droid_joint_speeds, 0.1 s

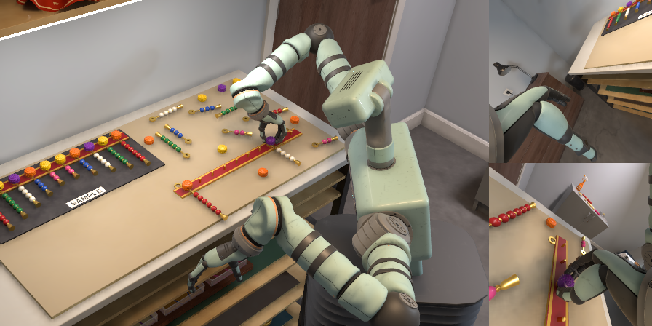R joints 138 93 -127 124 -101 126 -15, 346 -345 37, -1 0 -100, -96 -28 1, 22, tips 13 22 104, 18 57 105, 3 57 106. L joints 137 111 -95 123 115 -98 87, 476 373 181, 0 0 -100, -96 -29 0, 81, tips 13 10 103, 18 -89 104, 3 -90 105. Torso joints 131. Base. Camera 485 1325 1227, -3 -79 -61, -100 -3 9

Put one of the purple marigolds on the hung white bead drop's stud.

[-0.06, -0.01, 0.00, 0.01, 0.01, -0.07, 0.04, 0.90, -0.003, -0.059, 0.018, 0.003, 0.016, 0.011, -0.002, 0.011, 0.011, 0.00, 0.00, 0.00, 0.00, 0.00, 0.00, 0.00, 0.00, 0.000, 0.000, 0.000, 0.000, 0.000, 0.000, 0.000, 0.000, 0.000, 0.000, 0.000, 0.000, 0.00]
